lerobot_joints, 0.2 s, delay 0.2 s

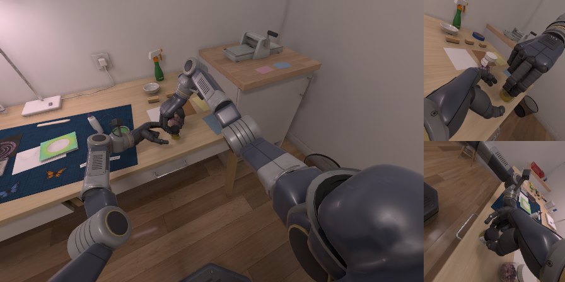R joints 10 76 -22 26 61 -101 -85, 631 -140 102, -2 3 -100, -6 100 3, 28, tips 15 26 124, 24 70 125, 6 68 125, -10 43 56, -22 42 51. L joints -17 58 31 30 45 -69 -14, 646 -103 65, -35 -84 -42, -92 38 0, 60, tips 15 -9 124, 24 -84 125, 7 -85 125, -10 -40 66, -22 -39 59. Torso joints 455. Camera 106 -37 567, 61 -32 -73, -46 -89 0
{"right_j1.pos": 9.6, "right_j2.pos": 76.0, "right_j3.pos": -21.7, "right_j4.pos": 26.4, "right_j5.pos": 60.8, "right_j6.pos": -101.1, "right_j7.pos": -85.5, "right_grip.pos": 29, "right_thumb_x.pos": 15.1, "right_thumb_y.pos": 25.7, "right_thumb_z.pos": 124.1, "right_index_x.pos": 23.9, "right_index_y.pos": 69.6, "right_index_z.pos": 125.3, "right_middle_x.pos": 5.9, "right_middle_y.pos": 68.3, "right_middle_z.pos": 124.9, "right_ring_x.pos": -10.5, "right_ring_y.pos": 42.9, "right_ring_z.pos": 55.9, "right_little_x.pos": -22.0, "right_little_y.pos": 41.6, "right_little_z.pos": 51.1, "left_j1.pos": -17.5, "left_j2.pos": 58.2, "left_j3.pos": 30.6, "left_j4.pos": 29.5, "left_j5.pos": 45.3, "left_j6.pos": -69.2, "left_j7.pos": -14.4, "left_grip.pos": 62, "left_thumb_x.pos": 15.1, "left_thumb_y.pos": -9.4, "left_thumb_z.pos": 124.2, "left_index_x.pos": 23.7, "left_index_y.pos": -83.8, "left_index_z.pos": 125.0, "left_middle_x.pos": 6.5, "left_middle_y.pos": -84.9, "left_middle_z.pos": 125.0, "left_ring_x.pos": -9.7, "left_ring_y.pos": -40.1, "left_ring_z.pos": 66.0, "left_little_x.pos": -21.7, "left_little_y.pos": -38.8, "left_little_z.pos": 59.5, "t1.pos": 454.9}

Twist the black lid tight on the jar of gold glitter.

{"right_j1.pos": 8.6, "right_j2.pos": 77.9, "right_j3.pos": -21.9, "right_j4.pos": 22.6, "right_j5.pos": 60.9, "right_j6.pos": -102.2, "right_j7.pos": -89.4, "right_grip.pos": 14, "right_thumb_x.pos": 18.2, "right_thumb_y.pos": 55.7, "right_thumb_z.pos": 113.1, "right_index_x.pos": 21.4, "right_index_y.pos": 53.3, "right_index_z.pos": 120.2, "right_middle_x.pos": 5.7, "right_middle_y.pos": 54.3, "right_middle_z.pos": 119.7, "right_ring_x.pos": -10.7, "right_ring_y.pos": 43.3, "right_ring_z.pos": 55.7, "right_little_x.pos": -21.5, "right_little_y.pos": 41.5, "right_little_z.pos": 51.1, "left_j1.pos": -21.8, "left_j2.pos": 56.5, "left_j3.pos": 30.5, "left_j4.pos": 32.9, "left_j5.pos": 45.4, "left_j6.pos": -66.9, "left_j7.pos": -12.0, "left_grip.pos": 62, "left_thumb_x.pos": 15.1, "left_thumb_y.pos": -9.7, "left_thumb_z.pos": 124.2, "left_index_x.pos": 23.7, "left_index_y.pos": -84.0, "left_index_z.pos": 125.0, "left_middle_x.pos": 6.6, "left_middle_y.pos": -85.3, "left_middle_z.pos": 124.9, "left_ring_x.pos": -9.8, "left_ring_y.pos": -40.1, "left_ring_z.pos": 65.6, "left_little_x.pos": -21.5, "left_little_y.pos": -38.8, "left_little_z.pos": 59.4, "t1.pos": 454.9}
